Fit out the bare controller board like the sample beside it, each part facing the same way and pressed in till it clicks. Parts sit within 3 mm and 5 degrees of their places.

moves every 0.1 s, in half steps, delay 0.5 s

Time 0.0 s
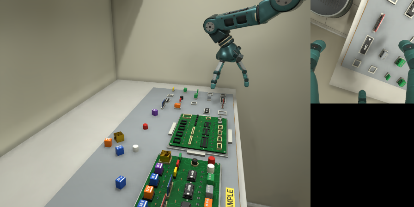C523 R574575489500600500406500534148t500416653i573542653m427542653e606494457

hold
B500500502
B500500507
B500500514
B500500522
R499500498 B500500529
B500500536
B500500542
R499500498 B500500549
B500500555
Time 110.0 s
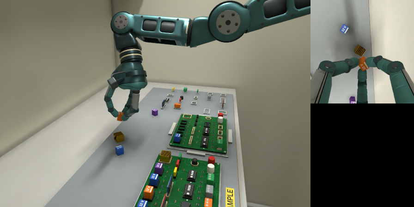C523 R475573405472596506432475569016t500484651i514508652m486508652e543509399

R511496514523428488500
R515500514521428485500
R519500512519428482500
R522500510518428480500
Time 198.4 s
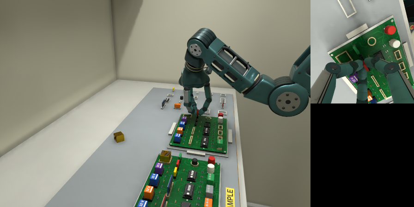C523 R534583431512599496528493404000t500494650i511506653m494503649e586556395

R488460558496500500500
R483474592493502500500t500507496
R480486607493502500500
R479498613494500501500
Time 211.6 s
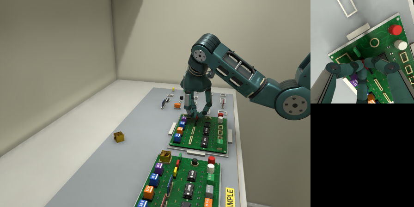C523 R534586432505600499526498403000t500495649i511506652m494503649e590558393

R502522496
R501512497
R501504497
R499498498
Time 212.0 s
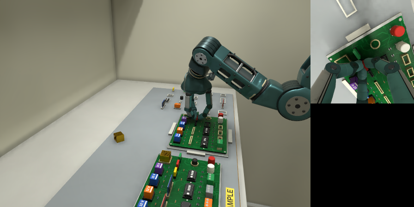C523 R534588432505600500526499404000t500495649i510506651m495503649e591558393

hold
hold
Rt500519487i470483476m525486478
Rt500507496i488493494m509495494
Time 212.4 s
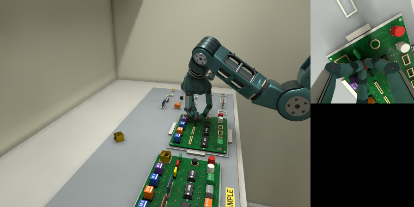C523 R534588432506600499526498404000t500495649i510506651m494503649e590558393

Rt500499500i500500501m499500500
Rt500499500i501500500
Rt500499500i501500499m499501500
Rt500498500i501500499m498501500
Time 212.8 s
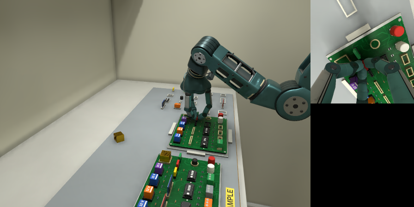C523 R534588432507600499526497404000t500495649i510506651m494503649e590558393

Ri501501499
Rt500498499
Rm499501500
hold
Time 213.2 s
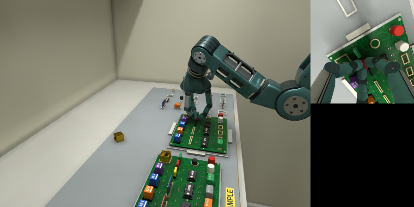C523 R534587431506600499526497404004t500492649i513507653m492504650e590558393

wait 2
R500496500
R500476500
R494456501500506500500
R462452506503528501500t500500501
R427464513504554502500t500497502m497502501
R399476518505570504500t500495503m496502502
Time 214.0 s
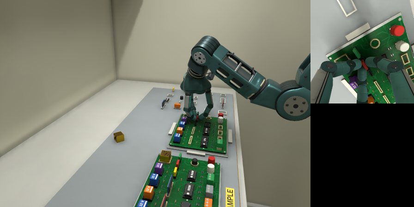C523 R534588431506600499526497404009t500490649i514508652m490505650e590558393

R393486520507576508500t500495503i501500501m496502502
R396490518506578510500t500496502m497502502
R402492514505578516500
R411494511502576520500
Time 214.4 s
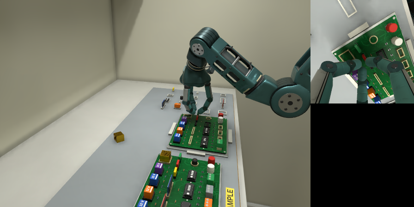C523 R529580432506600499514498401009t500489649i514508652m490506650e580552396

R421496505501576521500t500499500
R434498499500576523500
R445498493498576524500
R457502486494576525500
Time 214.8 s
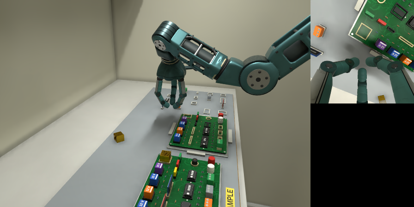C523 R508577436500600501461501408016t500484652i515509653m486508652e559535401

R464500482492574526500
R470502481489574525500
R472502477486574523500
R476502475482574520500
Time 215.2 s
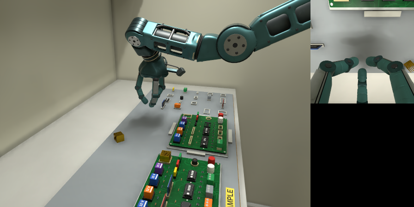C523 R493576437488599504424494435017t500483652i515509653m486508652e550520404

R479502473480574517500
R485500471477574512500
R492496467475574505500
R496496465475574501500
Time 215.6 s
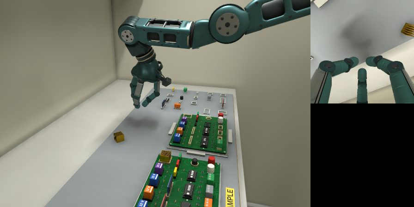C523 R484576433473596510404475489018t500483652i515509653m486508652e545509406

R499496463475574496500
R500496465475574494500
R501498467474576492500
R501500467478576490500
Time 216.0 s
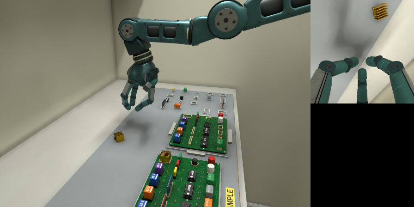C523 R480576427469594511415467542018t500483652i515509653m486508652e545508407

R499502468479576489500
R494502466482576490500
R493502469485576490500
R489504469487576489500
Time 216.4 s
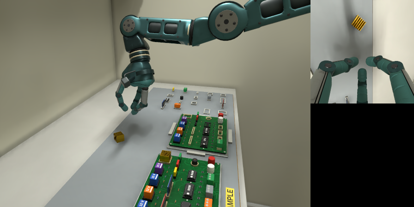C523 R480575420478597509448480583018t500483652i515509653m486508652e546511408

R486504473489578490500
R482506474492578491500
R478508476493576492500
R473508479496574493500
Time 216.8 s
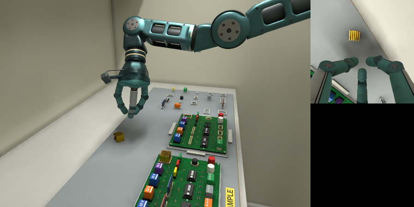C523 R479575413488599505498495600018t500483652i515509653m486508652e549517406

R473510481498568497500
R477514486499552498500
R483514491500536500500
R490508499501518502500
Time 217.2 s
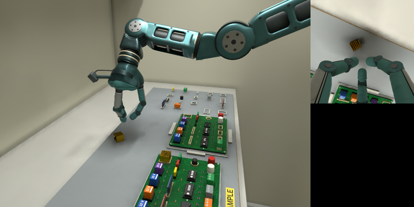C523 R477577407497600501551500586018t500483652i515509653m486508652e550522402

R496502500501506502500
hold
hold
R500516500t500497500i502501500m497502500
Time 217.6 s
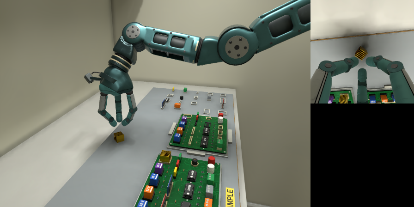C523 R472579404501600500582499557018t500483652i515509653m486508652e550523398

R500532500t500492500i507504500m492504500
R500540500t500491500i508505500m492505500
R500536500
R500528500
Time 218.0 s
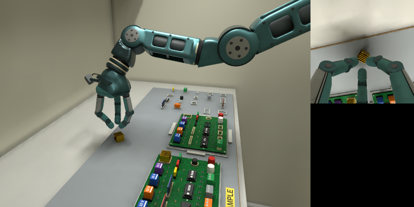C523 R471580404500600500585500553018t500483652i515509653m486508652e550523398

R500520500
hold
hold
hold
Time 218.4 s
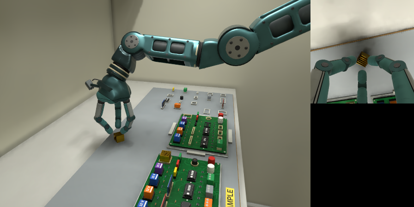C523 R471585404500600500585500553030t500476652i520511653m480511652e550523398

Rt500505500i495497500m505497500
hold
Ri495497500
Rt500505500i495497500m505497500
